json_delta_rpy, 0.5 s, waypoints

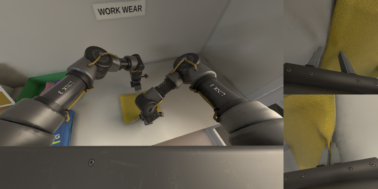R 373 -18 26, 34 11 -93, -89 -27 -36, 5. L 577 35 30, -12 -3 -99, -96 -25 13, 46. Base. Head 0 56. Camera 121 0 667, 56 0 -83, 0 -100 0

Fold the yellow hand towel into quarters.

{"right": {"position": {"x": 0.0, "y": 0.1, "z": 0.0}, "rotation": {"roll": -0.1, "pitch": -0.1, "yaw": 0.2}, "grip": 0.00}, "left": {"position": {"x": -0.7, "y": -0.5, "z": -15.6}, "rotation": {"roll": 0.1, "pitch": -0.3, "yaw": -0.2}, "grip": 0.34}}
